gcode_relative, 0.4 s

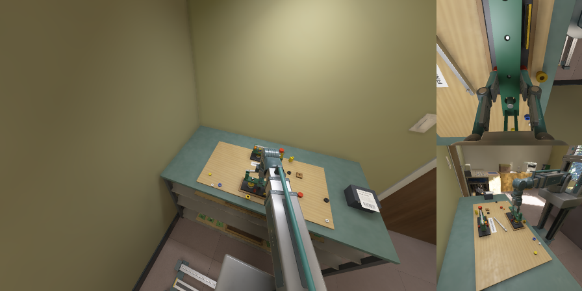R 568 147 103, 0 0 -100, -100 -1 0, 33. Base. Camera 32 201 844, 68 27 -69, 37 -93 0

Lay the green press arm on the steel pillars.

G91 G1 X0.5 Y0.1 Z-11.2 A0.0 B0.0 C0.0 S0.4
